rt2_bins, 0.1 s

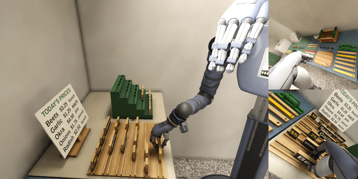R 395 -323 45, 0 0 -100, 67 -75 0, 10, tips 15 33 124, 24 59 125, 6 59 125, -10 40 66, -21 39 59. L 505 -68 536, 0 0 -100, -100 0 0, 96, tips 15 12 123, 21 -106 124, 4 -106 125, -13 -107 122, -28 -104 102. Base. Camera 900 52 633, -62 -67 -41, -72 69 -3

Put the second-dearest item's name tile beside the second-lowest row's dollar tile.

0 128 128 128 128 128 128 232 128 128 128 128 129 128 128 128 128 128 128 128 128 128 128 128 128 128 128 128 128 0 128 128 128 128 128 128 128 128 128 128 128 128 128 128 128 128 128 128
